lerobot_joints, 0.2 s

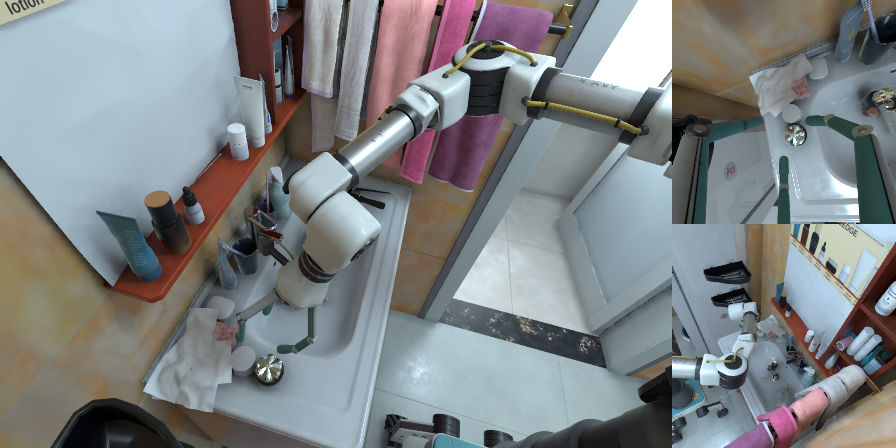R joints 81 35 -98 93 -115 55 22, 616 -27 282, 40 22 -89, -63 -64 -44, 74, tips 0 -44 199, 38 22 200, -37 21 199. Torso joints 508. Base. Camera 453 211 895, 13 -65 -75, -96 -27 6
{"j1.pos": 81.5, "j2.pos": 35.1, "j3.pos": -97.8, "j4.pos": 93.1, "j5.pos": -114.5, "j6.pos": 55.3, "j7.pos": 22.1, "grip.pos": 42, "thumb_x.pos": 0.0, "thumb_y.pos": -43.7, "thumb_z.pos": 199.1, "index_x.pos": 38.0, "index_y.pos": 21.7, "index_z.pos": 199.6, "middle_x.pos": -37.3, "middle_y.pos": 21.4, "middle_z.pos": 199.4, "t1.pos": 508.3, "forward.pos": 0.0, "left.pos": 0.0, "turn_left.pos": 0.0}

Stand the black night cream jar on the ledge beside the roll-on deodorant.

{"j1.pos": 75.1, "j2.pos": 35.5, "j3.pos": -98.6, "j4.pos": 92.5, "j5.pos": -119.2, "j6.pos": 50.5, "j7.pos": 31.2, "grip.pos": 43, "thumb_x.pos": 0.0, "thumb_y.pos": -43.7, "thumb_z.pos": 199.2, "index_x.pos": 38.3, "index_y.pos": 21.7, "index_z.pos": 199.7, "middle_x.pos": -37.6, "middle_y.pos": 21.6, "middle_z.pos": 199.4, "t1.pos": 508.4, "forward.pos": 0.0, "left.pos": 0.0, "turn_left.pos": 0.0}
